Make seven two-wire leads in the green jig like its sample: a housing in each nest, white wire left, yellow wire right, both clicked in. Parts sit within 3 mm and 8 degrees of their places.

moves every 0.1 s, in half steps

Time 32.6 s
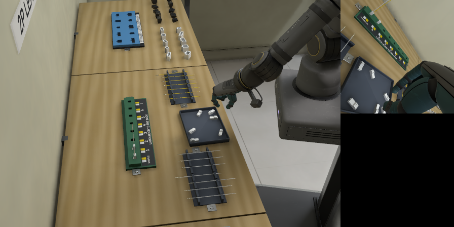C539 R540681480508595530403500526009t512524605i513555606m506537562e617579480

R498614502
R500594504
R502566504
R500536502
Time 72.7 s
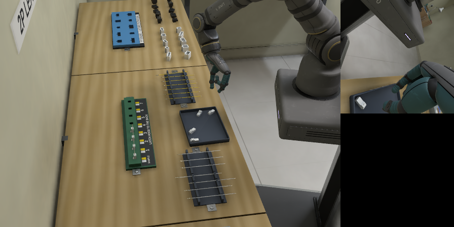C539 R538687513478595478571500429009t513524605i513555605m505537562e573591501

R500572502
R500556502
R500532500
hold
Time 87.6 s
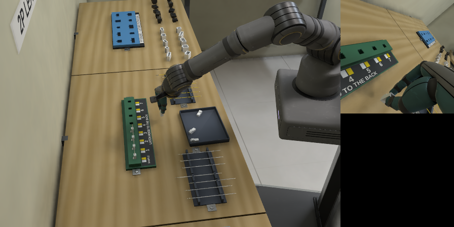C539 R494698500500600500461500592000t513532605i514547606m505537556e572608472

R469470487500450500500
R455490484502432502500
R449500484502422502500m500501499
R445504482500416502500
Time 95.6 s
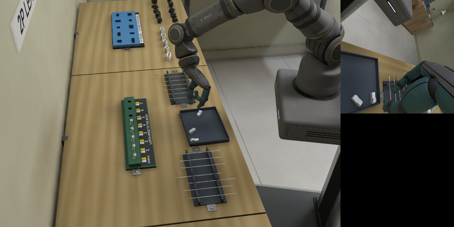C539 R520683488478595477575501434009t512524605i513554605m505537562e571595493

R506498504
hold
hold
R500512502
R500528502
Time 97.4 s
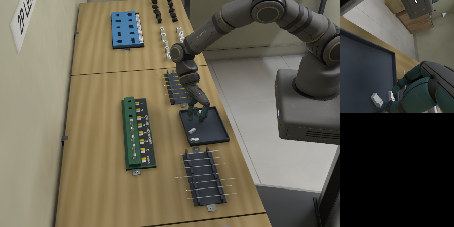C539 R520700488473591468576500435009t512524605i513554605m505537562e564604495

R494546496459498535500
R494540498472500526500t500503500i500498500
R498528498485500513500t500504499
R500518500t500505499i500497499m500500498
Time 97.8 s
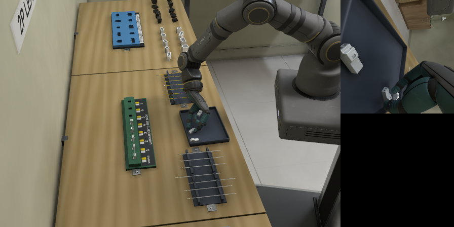C539 R519706486460578452577500436007t513526605i513553605m505537562e560608501

R500508500t500504500i500497500m499500500
Ri500497500m500500501
Rt500503501m500500501
Rt500504500i500496500
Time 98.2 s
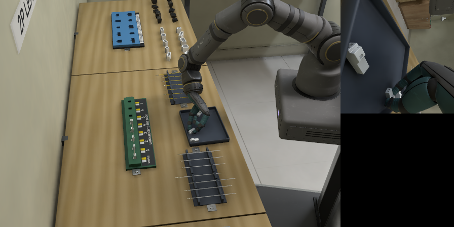C539 R519708486459576450577500436002t512529605i513550605m505537562e560609502

Rt500502499i500498500
Rt501503498i501497499m500500498
Rt501506498i501494498m500500497
Ri501495499
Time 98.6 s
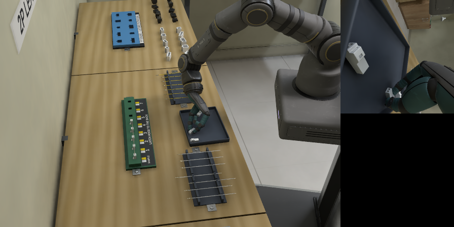C539 R519708486459577450577500436000t512531604i513549605m505537561e560609501

Rm500500497
hold
hold
R500488502
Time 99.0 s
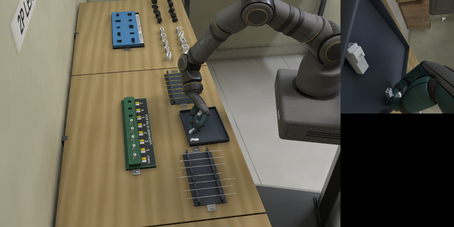C539 R519708486459577450577500436000t512531604i513549606m505537558e560609501

R500476502
R498460502504506496500
R494454504509516491500
R483460509518534481500
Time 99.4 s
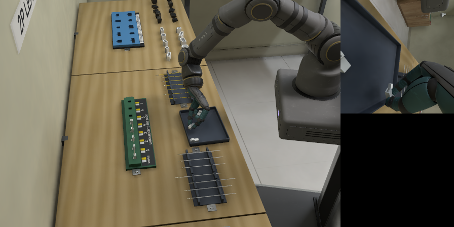C539 R518702487459579455573500432000t513531604i514550606m505537558e562605501

R477476512526550472500
R469488516529562462500
R467494517530566454500
R462496519524570450500
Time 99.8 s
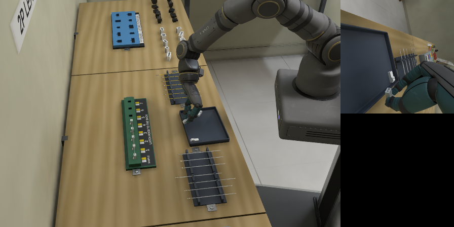C539 R513700490468593483545499411000t513531604i514550606m505537558e565601497

R462496521520570447500
R462498521514570447500
R462498523510570445500
R460500523504572444500
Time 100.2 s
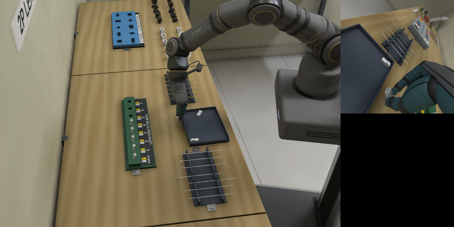C539 R508700494492600499510499400000t513531604i514550606m505537558e563605495

R460500525498572444500
R460500529490572445500
R461502531484570445500
R463502531478570448500
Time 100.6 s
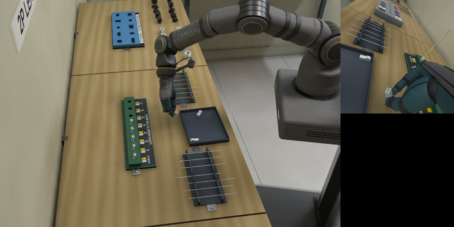C539 R502700499527596489463500407000t513531604i514550606m505537558e557615499

R465504531474570450500
R465502533470572453500
R467504534465570455500
R469508532461568461500
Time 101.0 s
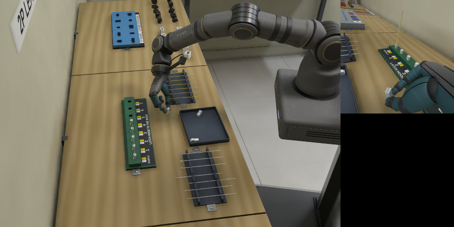C539 R496700503541581458428500430000t513531604i514550606m505537558e554624509

R474514530460564469500
R480526524468550477500
R487532517477534486500
R493532509489518493500t501504499i500495498m500500499
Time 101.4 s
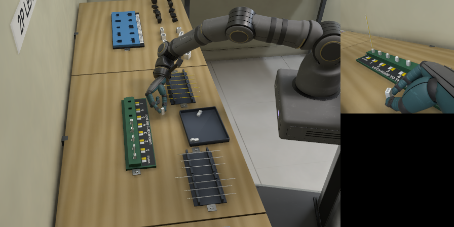C539 R493704506536565433412500453000t513531604i513550606m505537558e553631517

R498524504
R500514500
R500506500
hold
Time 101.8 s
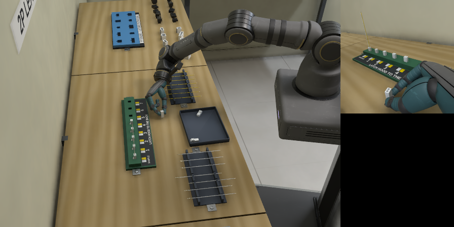C539 R493707506534565432411500455000t513530605i513549605m505537557e553633518

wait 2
R502502502498500504500
R502504502495500508500t500504499i500496499
R502506502495500508500t500501500i500499500
Rt500499500i500501500
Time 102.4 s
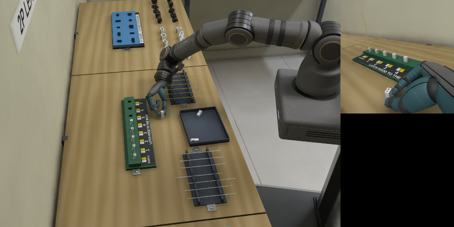C539 R493707506532565431411497455000t513530605i513549605m505537557e553634519

R500502500t500499500i500501500
Rt500498500i500502500
R500496500t500498500i499503500
R500488500500502500500t500496500i499504500
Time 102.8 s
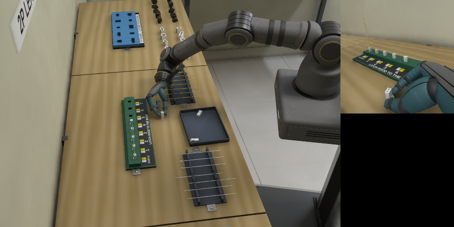C539 R493708506532565431411496455003t513528605i513551605m505537557e553634519

R502480500504512502500t500496500i500503500m500500502
R502474500512524505500
R504476498521546508500m500501503
R506482496531564509500m500500502e530378430
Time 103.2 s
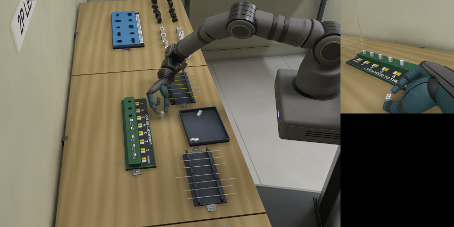C539 R492704506521569431406496466009t513524605i513554606m505537559e554624515

R510490495540576505500m500500502
R510494495544582500500
R512496495545584494500m500500502
R510498495545584488500
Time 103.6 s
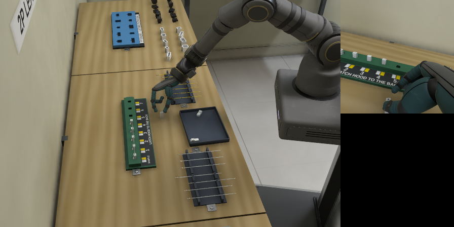C539 R492703506491584447401497512009t513524605i513554606m505537561e562605501

R511500493543584483500e555458390
R509502493540584477500e550488376
R505500490536586475500
R499498490534586471500
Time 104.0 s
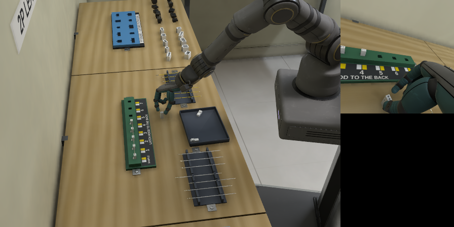C539 R493704506483595473415499552009t513524605i513554606m505537562e570600482

R497498490531582468500
R497498492527578468500
R497500492518562473500
R498500496512544479500
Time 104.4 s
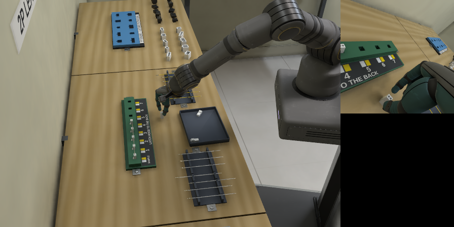C539 R494704505495600497452500588009t513524605i513554606m505537562e571607474

R500500500505524488500
R500500502502510494500
hold
hold
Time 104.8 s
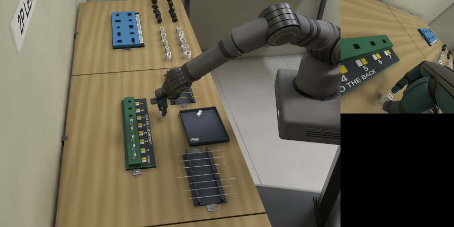C539 R494704504500600500462500592009t513524605i513554606m505537562e569609474

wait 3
R498498504
hold
hold
R500500502
hold
hold
R500502502500504500500
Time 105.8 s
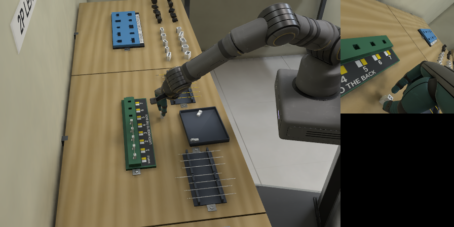C539 R493704505500600500461500592009t513524605i513554606m505537562e569610474

R500504502500506500500t500503500i500497500
R500506502500508500500t500506499i500495499m500500499
R498506502500508500500t500502500i500498500m500499500
hold
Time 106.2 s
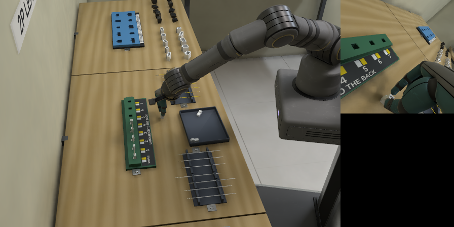C539 R493705505500600500465500594003t513528604i513551605m505537562e568611474

Rt500499500m500500501
hold
Rt500503500i500497500
Rt500505500i500494500
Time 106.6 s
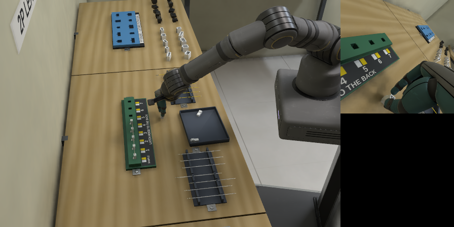C539 R493705505500600500466500594003t513528605i513551606m505537563e568612474

Rt500505500
Rt500505500i501494500
Rt500502499i500497499
Rt500504498i501494498m500500498
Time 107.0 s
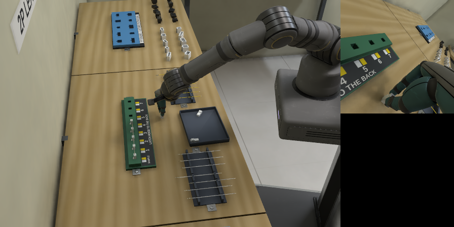C539 R493705505500600500466500594000t513531605i513548607m505537563e568611474

Ri501494497m500500497
Rt501509498i501494498
Rm500500497
hold
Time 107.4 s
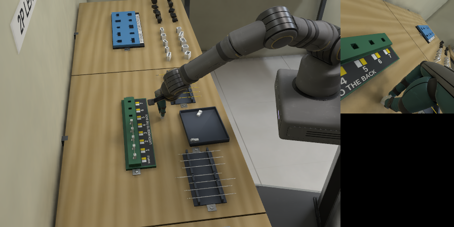C539 R493705505500600500466500594000t512529605i514544606m505537559e568612474

hold
hold
R500488502t502511497i501495498m500500498
R500474502t502512497
R498454502500496500500m500500498
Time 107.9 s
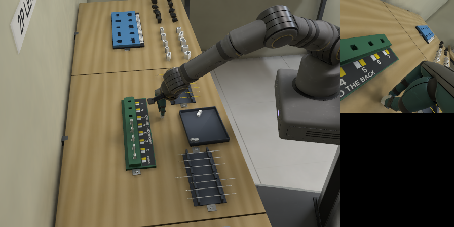C539 R493704505500600500466500594000t512529605i514544606m505537557e568611474

R492444499500488500500
R480452498500470500500
R466468495500452500500
R454488494498434500500
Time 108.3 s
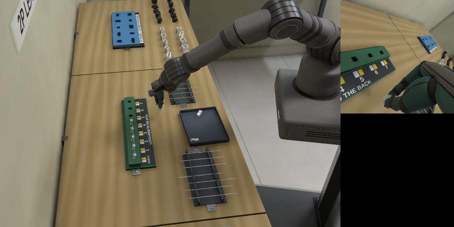C539 R490695504500600500453500588000t512529606i514544606m505537556e570605476

R446498492498424502500
R443504491498418502500
R441506491498416502500
R441506491498414500500
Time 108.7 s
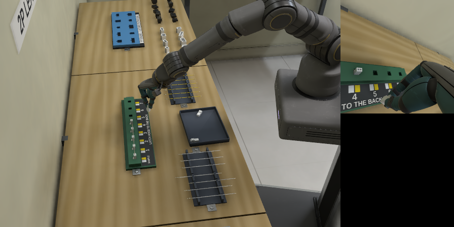C539 R482696503500600499422501563000t512529606i514544606m505537556e567603485

R440506493498414500500
R442506493498420500500
R446508496498428502500
R458508497498446502500
